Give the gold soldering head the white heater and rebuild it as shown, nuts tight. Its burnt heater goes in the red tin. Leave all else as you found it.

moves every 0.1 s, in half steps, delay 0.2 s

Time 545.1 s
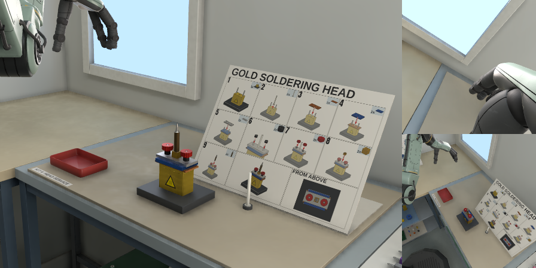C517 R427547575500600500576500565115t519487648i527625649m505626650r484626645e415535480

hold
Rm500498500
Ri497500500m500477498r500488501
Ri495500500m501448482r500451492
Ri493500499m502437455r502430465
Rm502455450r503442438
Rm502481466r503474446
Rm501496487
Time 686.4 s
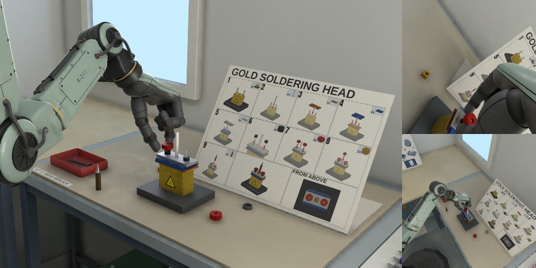C517 R484591516524595481564499577010t521538648i521583651m508553590r487548580e428562423

R517500507i501490498
R509500515i501493498
Ri500500499
Ri500502501
Ri500503501
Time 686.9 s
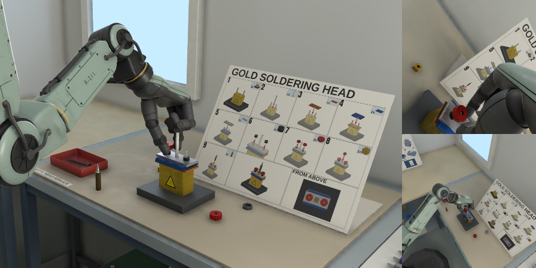C517 R488591514524595480565500576007t520536649i521573649m508553590r487548580e429562424

hold
hold
R506500507
R507500514
R492500518
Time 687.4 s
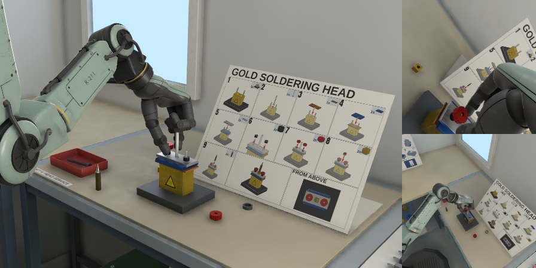C517 R488591514524595480565500576008t520536649i521575650m508553590r487548580e429562424

R477500525
R476498536
R480498542t505507499
R478500512t506511499
R477500473t504513498
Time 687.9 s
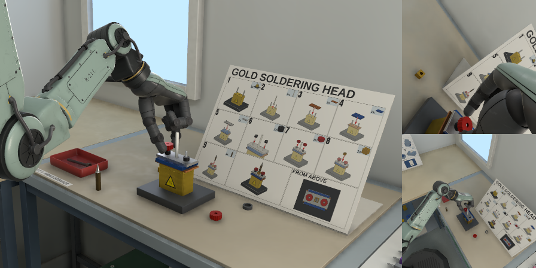C517 R485591521524595480565500576018t517527650i521576650m508553590r487548580e429561430

R495500459t501505499
R517498464t499499500
R525500467i499500500
R524504469i499493499
R523504492t499498500i500490498
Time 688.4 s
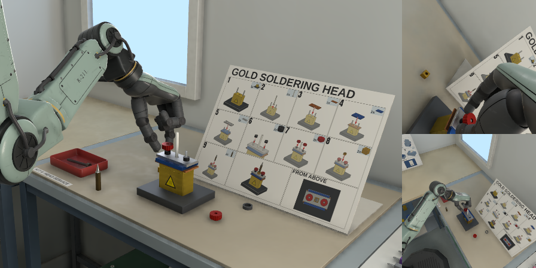C517 R483591516524595481564499577010t521539648i521583651m508553590r487548580e428562423

R523500518t499499500i501490498
R502498531
R482500533i500501500
R477500538
R481498540t506506500i500503501
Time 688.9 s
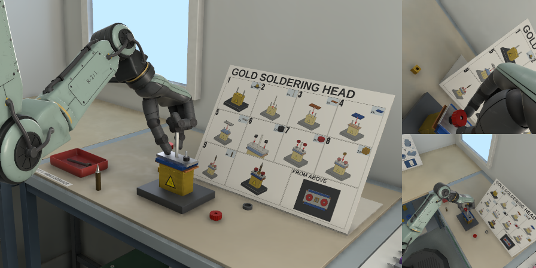C517 R487591517523595480565500576010t516533649i521573649m508553590r487548580e429562427

R476500510t507512499
R476500475t504513498
R495500461
R518500467t499500500
R525500467t498497500
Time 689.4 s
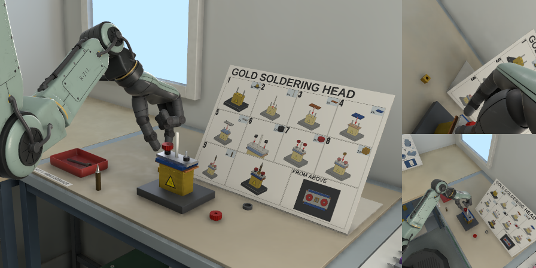C517 R481591519524595480565500576006t521539648i521576650m508553590r487548580e428562425

R522502468i499494498
R524504490t499498500i500490498
R523500518i501490498
R502498531i500495499
R481500535i500501500
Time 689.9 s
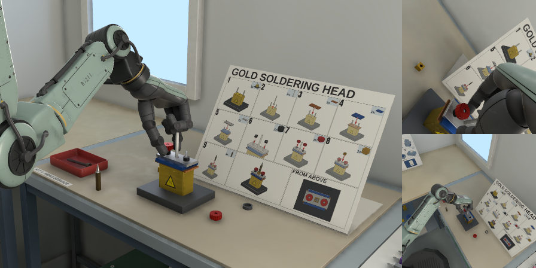C517 R488591514523595480565500576009t519537648i521576650m508553590r487548580e429562424

R477502538
R481498540t506506500
R476498510t507512499
R476500475t504513498
R495502461t501505499
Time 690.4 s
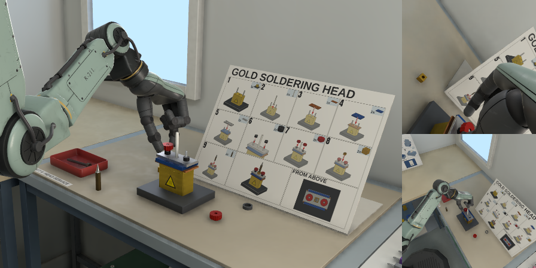C517 R483591522524595480565500576014t519531650i521575650m508553590r487548580e429561429

R519500465t499499500i500501500
R525500465t498497500
R523502466i499494499
R523502492t499499500i500490499
R522500520i501490498
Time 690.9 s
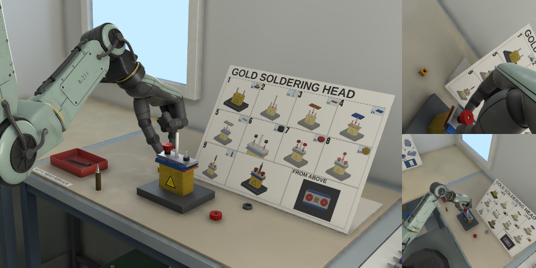C517 R485591514524595481564499577012t520537648i520583651m508553590r487548580e427563422

R503500534
R482500533i500501500
R477500538
R481498540t506506499
R476498510t507512499
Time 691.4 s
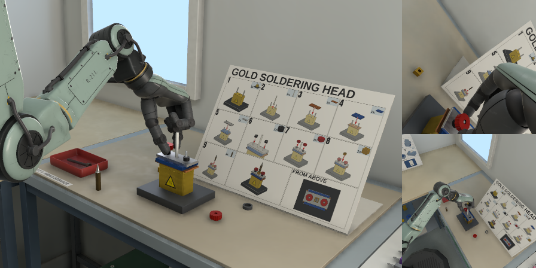C517 R486592519524595479565500576015t514529649i521574650m508553590r487548580e429562428

R476500475t504513498i500501500
R495502461t501506499
R519500465t499499500
R525500467
R521502465t498497500
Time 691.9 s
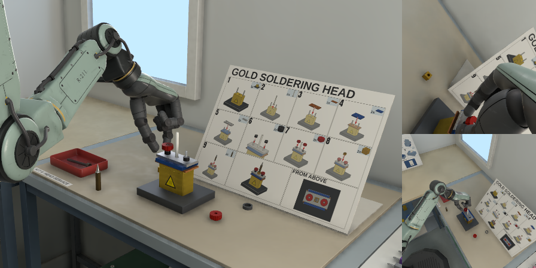C517 R482591517524595481564499577007t521540648i521579650m508553590r487548580e428562424

R519502486i500491498
R517500507i500490498
R510498513i500492499
Ri500498500
Ri500502501
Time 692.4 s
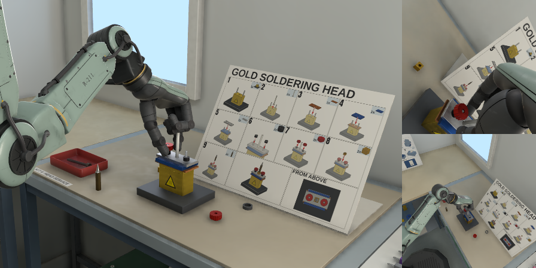C517 R488591514524595480565500576008t519536648i521574649m508553590r487548580e428562424

R500500500
hold
hold
R504500506
R507500514
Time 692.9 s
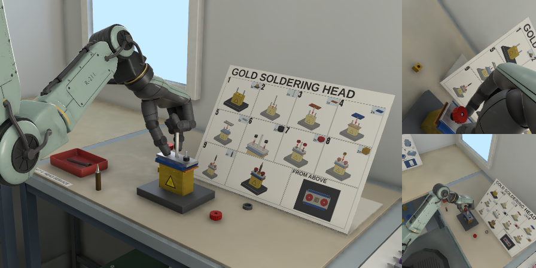C517 R488592514524595480565500576008t519536648i521575650m508553590r487548580e429562424

R494500519
R477500525
R476500537t503503500
R480498542t505507500
R476498510t506512499
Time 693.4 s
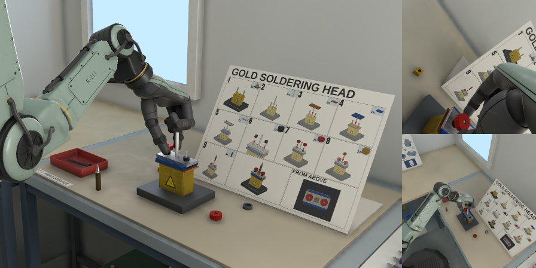C517 R486592518524595480565500576015t515530649i521575650m508553590r487548580e429562428

R477500473t504513498
R495502459t501505499
R519500465t499499500
R525500467t498497500
R522502468i499494498
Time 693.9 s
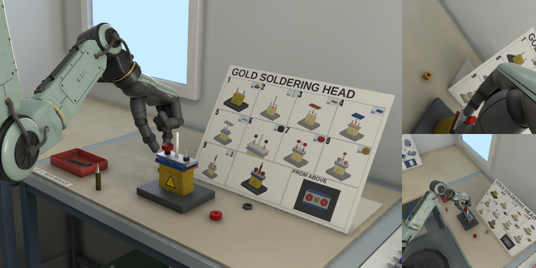C517 R482591517524595481564499577007t521540648i521579651m508553590r487548580e428562424

R524502490i500491497
R523500518i501490498
R502500531i500496499
R482502533i500500501
R477500540i499502501
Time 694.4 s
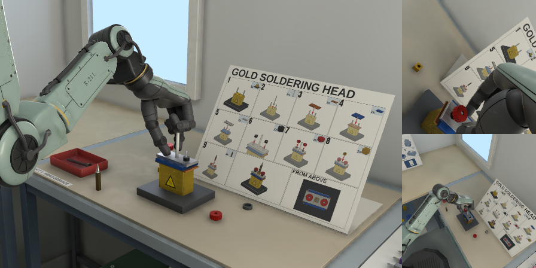C517 R488591516523595480565500576008t519537648i521574649m508553590r487548580e429562426

R480498542t507505500i500502501
R476498511t509511499i500501500
R473498476t507515499
R495500461t502507499
R519500465t499498500i500502500
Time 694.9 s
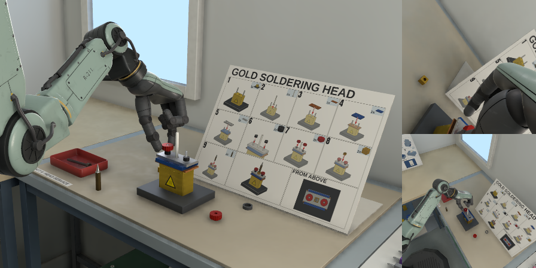C517 R482592521524595480565500576009t521536649i521576650m508553590r487548580e428562426

R525500465t498492500i499505500
R523502466t498492500i499501499
R521504485i499497498
R518500510500498500500
R509498515500492500500
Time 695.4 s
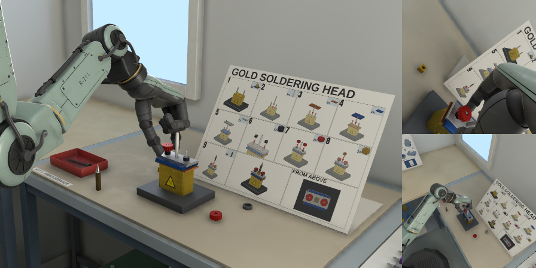C517 R486592513523595480564500576017t520532649i520583650m508553590r487548580e428563422

R501502509500486500500
R497500503500480500500
R496498500500472500500i500500501
R494498500500468500500
R493500501500468500500
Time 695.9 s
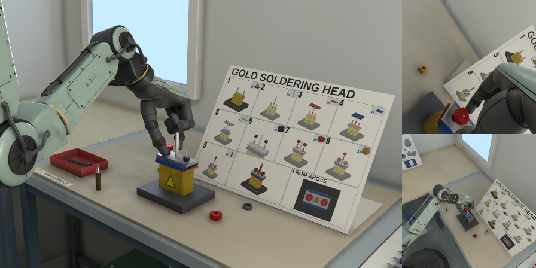C517 R487592515526595483554500584017t520531648i520582649m508553590r487548580e428563421

R495500502500468500500
R494500504502466501500
R495500502502468501500
R496500500500470500500
R497500501500476500500
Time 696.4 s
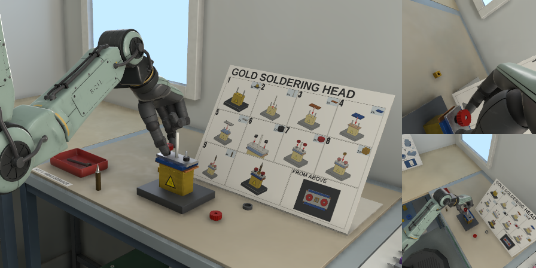C517 R486591516530595493525500597017t520531648i520582650m508553590r487548580e427563418

R499500502500486500500t500501500i500497500
Rt500504500i501494500
Ri501494500
R498500499499504502500t500504500i501494500
R498500499499506502500t500503500i500499499
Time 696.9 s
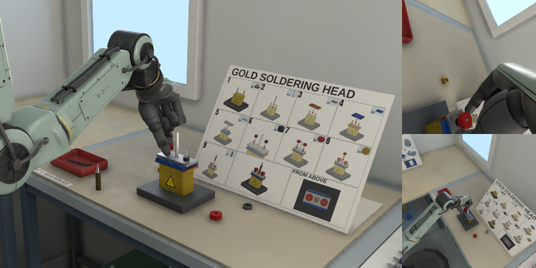C517 R485591517531595497510500600013t520533648i521578651m508553590r487548580e428563418

R500500500500510500500t500499500i500496499
R500500500500512500500t500505499i501491498m500500499r500500499
R500500500500514500500t501510497i502485496m500499496r500500496
R500500500500518500500t501515496i502483495
R500498500500526500500m500500496r500500496
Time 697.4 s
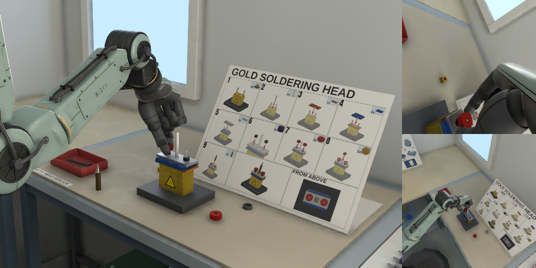C517 R485591517530595494518500598010t520535648i521576650m508553589r487548579e428563418

R500498500501532498500i503484495m500500496r500500497
R500498500501534498500t503514496m500500496r500500497
R500498500500536500500m500500496r500500497
R500498500500536500500m500500496r500501497
R502498501498536499500
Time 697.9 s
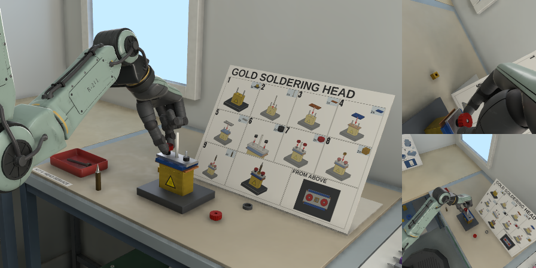C517 R485591517528595487544500590008t517536648i522575650m508552582r487549573e428563421

R502498501498536499500t505514496m500500496r500501497
R500498500500538500500
R500498500500538500500
R501498498498536499500t506514496m500502499r500501498
R501498498498536499500
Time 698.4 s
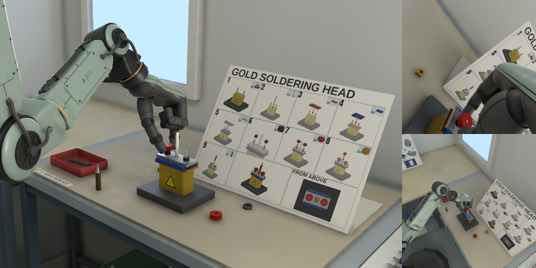C517 R485592517521595479572499569008t517536648i522575650m508552577r487550569e429562428

R500498500500536500500
R500498500500536500500t507514496r500501500
R500498500497536501500
R501498498497536501500
R501498498500534500500t508515496
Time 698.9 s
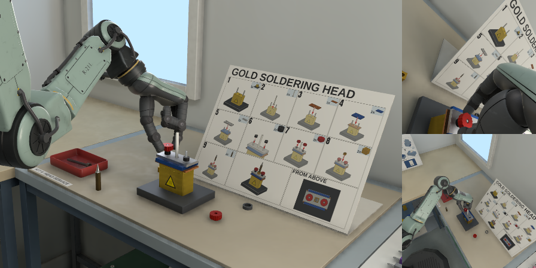C517 R485592517513595473591499542009t517536648i522575650m508554576r487551567e431559438

R500498500500528500500
R498498499499518502500
R498498504499510502500
hold
Rt508514496i501486496
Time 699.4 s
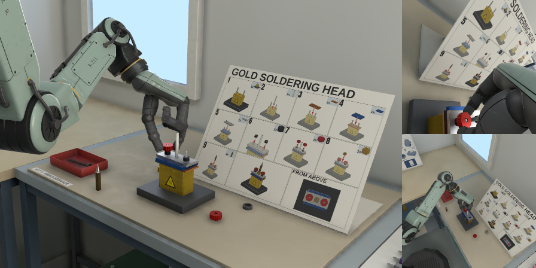C517 R486591516506595470598500518009t518536648i522575650m508554576r487552568e432557444

hold
hold
R498500504t504507498i501492498
R498502504t499500500i501500500
Rt500499500
Ri500501500
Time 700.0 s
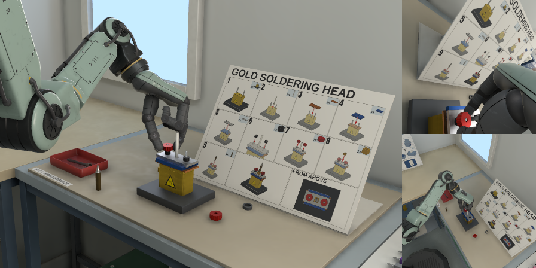C517 R486592516505595470599500517010t518536648i521575650m508554576r487552568e432557444

Rt501499500
Ri500500499
R500498500t501495500i500504499m500500501r500500501
R500492500t501495500i499507499m500499506r500498505
R500474500m500498509r500499506
R500456500i499502500m500498509r500499506
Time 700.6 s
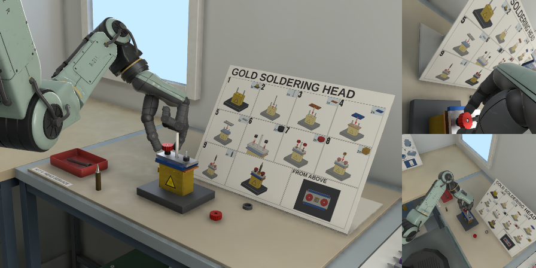C517 R485591517505595470599500517016t518532648i521579650m508554577r487551568e432557445

R500440500m500500507r500499506
R501434498500498500500t501500501m500500503r500498505
R508442492502494501500m499501503r500499504
R516456483504490502500t501500500
R526474470506482502500
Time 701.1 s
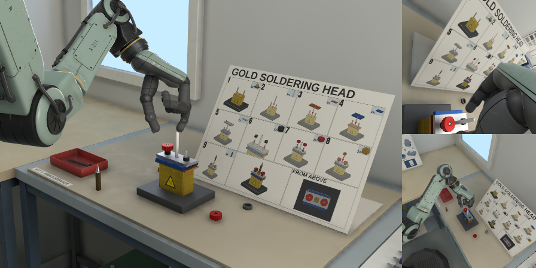C517 R485577517506595471598500519020t519529649i520583650m508552588r487548578e433556447

R537490459510474502500
R544506451514470504500
R545518450513468505500
R545528450513468505500
R544536451513468505500
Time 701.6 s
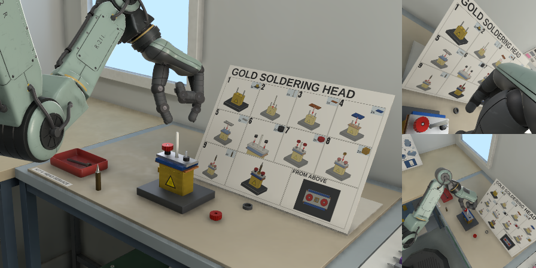C517 R495574507508598481592500540020t520529648i520583650m508553589r487549579e434560432

R544544451514468508500
R544552451514470508500
R546564452512470507500
R543572455510472508500
R533576464508478506500
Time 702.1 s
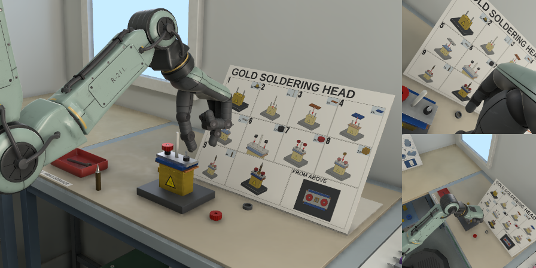C517 R507585494505600495575500566020t520529648i520583650m508553589r487549579e429563416

R523572477505486504500
R509556489502494501500
R503536497502498501500
R500518500
R500506500
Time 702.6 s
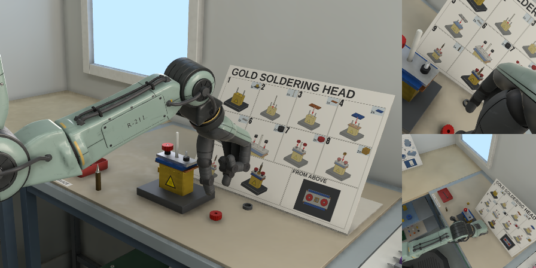C517 R513603487500600501564499577020t520529648i520583650m508553589r487549579e427563413

hold
hold
hold
R500514500
R498530499
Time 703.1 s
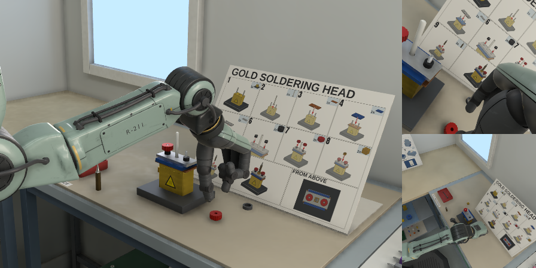C517 R513605487500600501564499577020t520529648i520583650m508553589r487549579e427563413

R498544499
R500548500t500501500i499500500
R500540500t500504500i500497500
R498528499
R498514499t500504500
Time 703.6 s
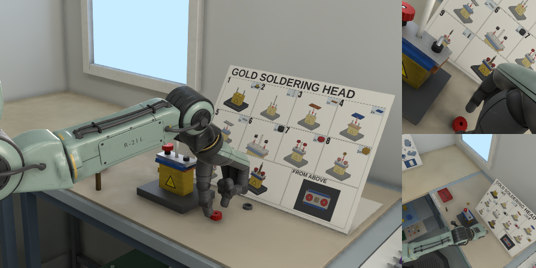C517 R513615487500600501564499577018t520530648i520583650m508553589r487549579e426563412

Rt500503500i500497500
R500500500t500503500i500497500
Rt500503500i500497500
Rt500503500i500497500
Rt499503500i500497500
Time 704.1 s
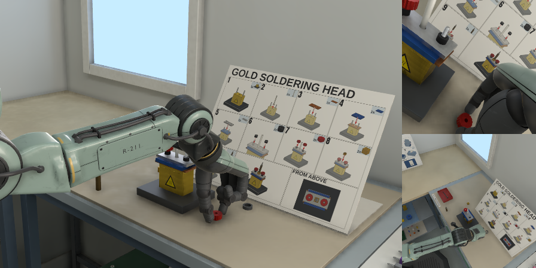C517 R513617487500600501564499577011t520536648i521579650m508553589r487549579e426563412

R500496500t500501500i500499500
R499478502t501507498i501494498m500500498r500500498
R496454505t502512496i502488496m500500496r500500496
R487430516t502514496i502486496
R478416527t501513496m500500496r500500497
R468414541m500500496r500500497
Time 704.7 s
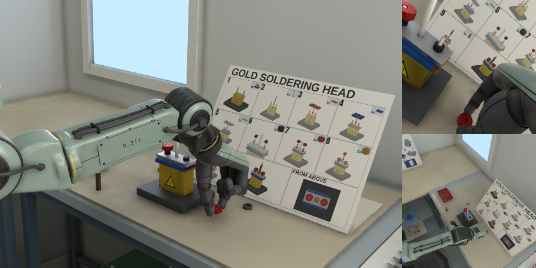C517 R512610488500600501564499576008t520538648i521577649m508553587r487549576e426563412

R459418550r500500497
R454426557m500500496r500500497
R452438558r500501497
R459458550m500500496r500501497
R470480535
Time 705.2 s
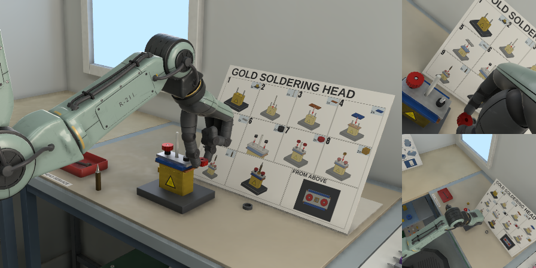C517 R502588501501600501564499576008t520538648i521577649m508553581r487549572e430563418

R485500520m500500497r500501498
R495514507
R500512500m500501498r500501498
hold
hold
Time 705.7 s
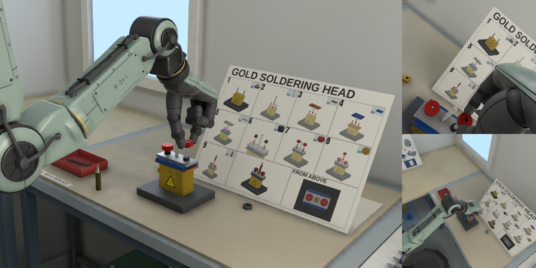C517 R496586507500600501564499576008t520538648i521577649m508553577r487550568e431563419

hold
R498504499
R499508497
R499508497
R500508500
hold
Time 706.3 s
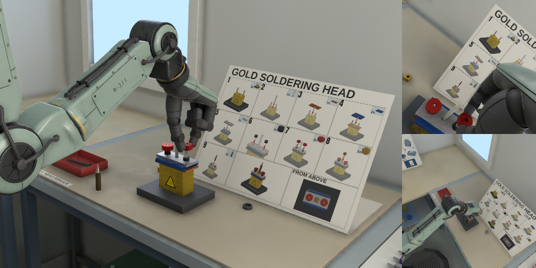C517 R496587507500600501564499577008t520538648i521577649m508554576r487551567e430563419

hold
hold
R500506500
R500512500t502510498i501490498r500501500
R500510500t500503499i500497499r500501500
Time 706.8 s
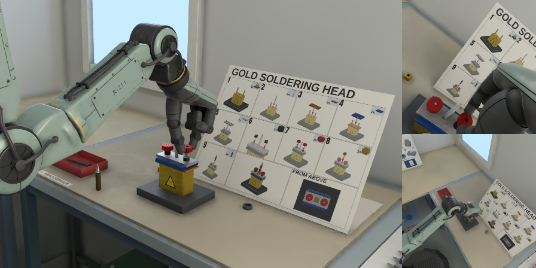C517 R496588507500600501564499577008t520538648i521577649m508554576r487551567e430563418

Rt499500500i500501500r500499500
Rt499500500r500499500
Rt500500499i500501500
Rt500499500i500501500
Rt500498500i500502500
hold
Ri500501500
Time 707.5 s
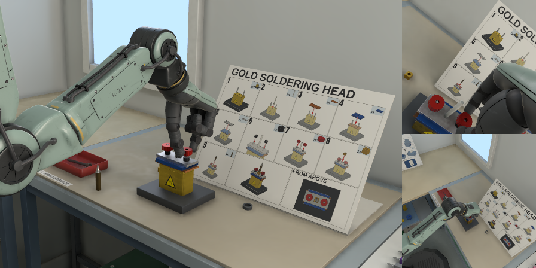C517 R496590507500600501564499577014t520534648i521580650m508554576r487551567e430563418

Rt500497500m500499505r500499505
Ri499501500m500498508r500498507
Rt500497500m500498509r500497508
Ri499501500m500498505r500499507
Rm500499504r500500505
Rm500500503
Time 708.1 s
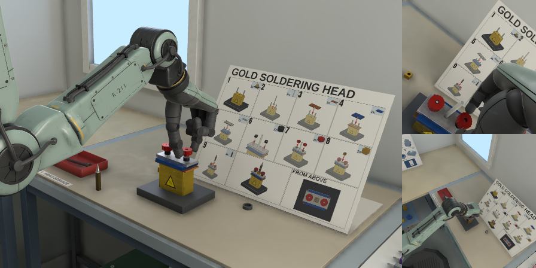C517 R496590507500600501564499577016t519531648i520582650m508551585r487548576e430563418

hold
Rm500501502r500500501
Rm500501502
R504500495
R508502492m500501501
R513502490m500501501
R515502489
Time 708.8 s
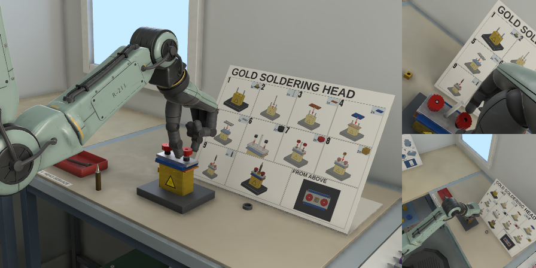C517 R497590507500600501564499577017t519531648i520582650m508552589r487548580e430563418

R516504487498500499500
R516504487
R510502491
R503500497
hold
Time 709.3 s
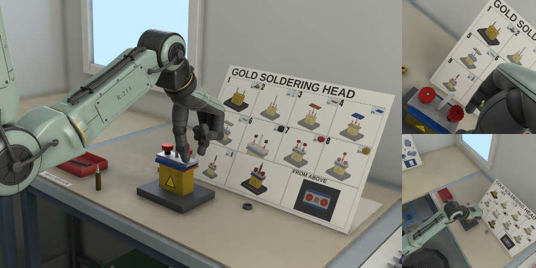C517 R501591503500600500564500577017t519531648i520582650m508552589r487548580e430563418

hold
Rt500504500i500496500
hold
Ri501496500
Rt500503500i500497500
Ri500497500m500500499r500500499
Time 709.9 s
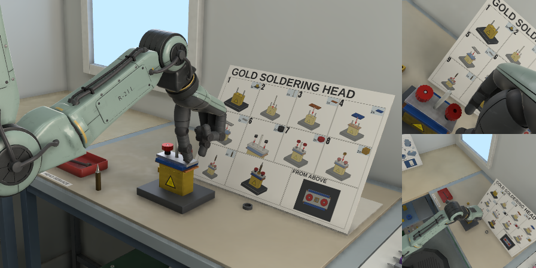C517 R501591503500600500564500577012t520534648i520578650m508552589r487548580e430563418

Rt500499500i499500500m499500500r500501500
Rt500499500i500499500m500500501r500501500
Rt500505499i501494499m500500499r500500499
Rt500500501i500499500m501500500r500499500
R499500502t500501500i500499500m500501500
R500500511t500499501i500503501m500500501r500500501
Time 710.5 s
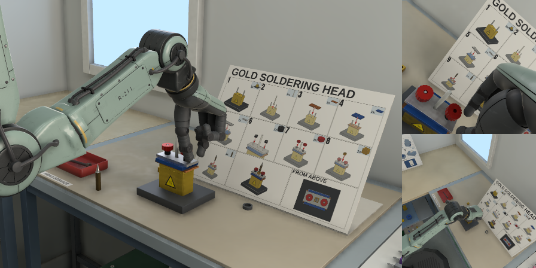C517 R501591503500600500564500577006t520538648i521573649m508552589r487548579e430563418

R498500521
R485500524i500501500
R477498525
R474498530
R476500531
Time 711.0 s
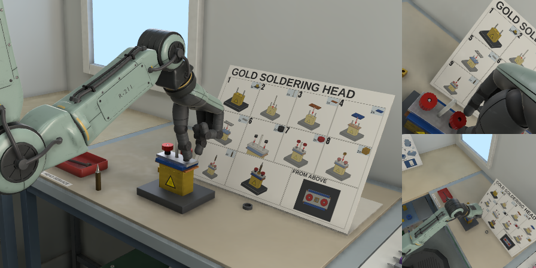C517 R498591508500600500564500577012t515533649i521575650m508552590r487548580e431563420

R475500509t507508498
R477500482t506511498
R499502467
R521500465t499501500
R523500460t498498501
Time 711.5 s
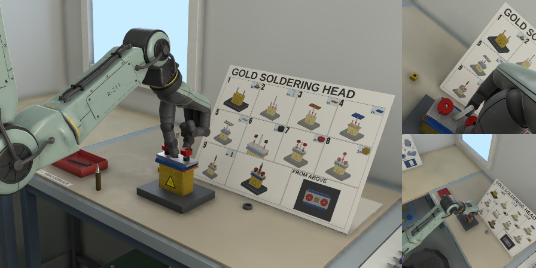C517 R493591508501600500564499577008t521538648i521578651m508552590r487548580e428563417

R519502460
R521502491t499499500i500490498
R523500527i501491499
R505500539i500497500
R483502534i500501500
